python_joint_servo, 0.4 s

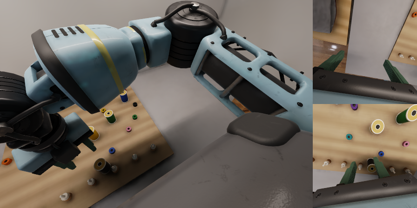R joints 134 0 -93 99 -79 85 -101, 388 86 93, 0 0 -100, 34 -94 0, 48. L joints 63 110 -19 115 -69 94 -163, 352 507 181, 0 0 -100, 0 -100 0, 110. Torso joints 323. Base. Head -30 50. Camera 207 -38 419, 56 -32 -77, -50 -87 0
right.servo_j([2.345, 0.001, -1.627, 1.735, -1.379, 1.480, -1.770])
right.gripper.move(0.048)
left.servo_j([1.095, 1.916, -0.340, 2.000, -1.212, 1.632, -2.848])
left.gripper.move(0.110)
torso.move(0.323)
base.move(0.000, 0.000, 0.000)
head.move(-0.523, 0.874)

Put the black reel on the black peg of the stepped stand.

right.servo_j([2.348, 0.038, -1.615, 1.830, -1.377, 1.486, -1.973])
left.servo_j([1.096, 1.918, -0.335, 1.998, -1.209, 1.636, -2.849])
torso.move(0.321)
